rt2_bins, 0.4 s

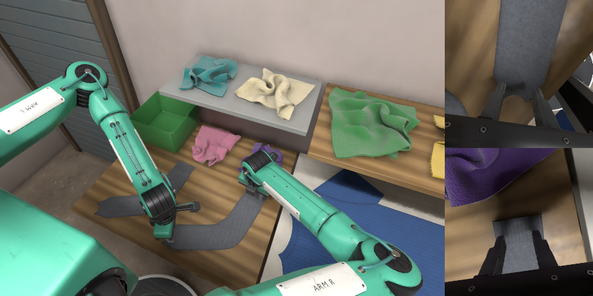R 574 -249 40, 14 -1 -99, -13 -99 -1, 39. L 325 -48 44, -1 -1 -100, -92 -39 1, 39. Base. Camera 119 -328 808, 60 27 -75, 41 -91 -1

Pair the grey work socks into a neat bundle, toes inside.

0 128 128 125 128 128 128 165 128 128 126 128 128 128 164 128 128 128
